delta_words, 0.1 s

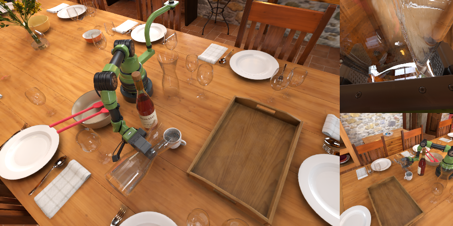R -125 618 299, 75 0 -67, 9 99 11, 84. Camera 1519, -6 79 61, 100 8 0

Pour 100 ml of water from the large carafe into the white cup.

R left 5 down 5 near 4 tipaway 6 tipright 6 close 10
